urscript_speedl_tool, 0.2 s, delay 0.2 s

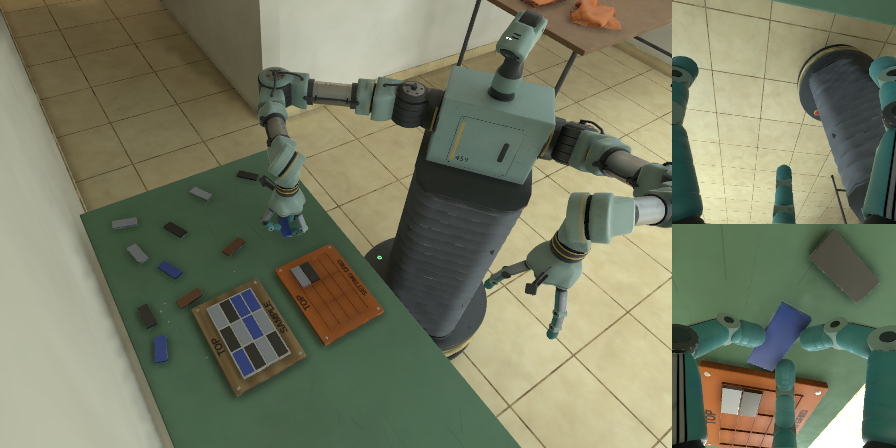R -57 985 816, 0 100 0, 95 0 32, 31, tips 0 -26 133, 18 12 132, -19 12 132. L 448 753 480, 0 100 0, -96 0 29, 142, tips 0 82 147, 71 -41 147, -71 -41 147. Base. Camera 1830, 6 76 65, 100 -8 0

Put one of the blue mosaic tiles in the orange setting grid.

speedl(in_tool([-0.201, 0.066, 0.005, -0.01, 0.00, -0.35]), a=5) # right
rq_move(227) # right
set_thumb([0.000, 0.000, 0.000]) # right
set_index([-0.005, 0.005, -0.003]) # right
set_middle([0.005, 0.005, 0.000]) # right
speedl(in_tool([0.000, 0.000, 0.000, 0.00, 0.00, 0.00]), a=5) # left
rq_move(0) # left
set_thumb([0.000, 0.000, 0.000]) # left
set_index([0.000, 0.000, 0.000]) # left
set_middle([0.000, 0.000, 0.000]) # left
set_base([0.000, 0.000, 0.00])
